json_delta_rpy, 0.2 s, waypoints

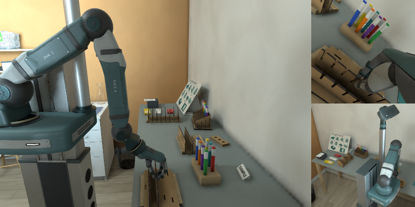R -18 451 64, -4 3 -100, -9 100 3, 0, tips 15 40 125, 21 54 126, 4 55 125. Base. Camera 643 494 534, -97 -6 -26, -5 100 -2

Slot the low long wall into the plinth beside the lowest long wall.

{"arm": {"position": {"x": 0.1, "y": -2.0, "z": -2.1}, "rotation": {"roll": 1.3, "pitch": 0.2, "yaw": 0.0}, "thumb": {"thumb_x": 1.3, "thumb_y": 10.9, "thumb_z": -3.7}, "index": {"index_x": -1.3, "index_y": -7.3, "index_z": -2.4}, "middle": {"middle_x": 0.3, "middle_y": -3.7, "middle_z": -0.9}}, "base": {"forward": -0.1, "left": 0.0, "turn_left": 0.0}}
